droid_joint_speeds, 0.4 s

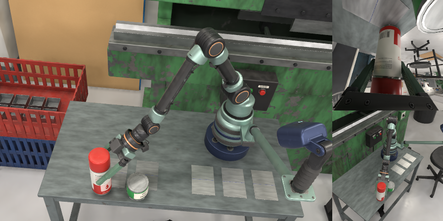R joints -29 29 124 -23 0, 458 250 102, 67 37 -64, -48 88 0, 65. Camera 294 854 1013, -4 -70 -71, -100 -4 9

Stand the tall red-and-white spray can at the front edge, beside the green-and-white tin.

[0.00, 0.06, 0.00, -0.07, 0.00, 0.00]
